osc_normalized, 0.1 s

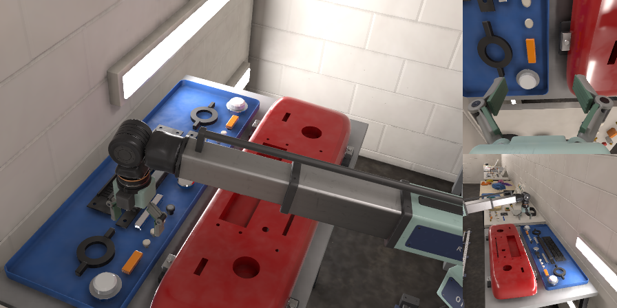R 702 -503 142, 0 0 -100, -65 76 0, 93. Base. Camera 917 268 1006, -38 -67 -64, -89 45 6

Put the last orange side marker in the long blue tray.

[-0.011, 0.010, 0.076, 0.000, 0.000, 0.000, -1.00, 0.000, 0.000, 0.000]
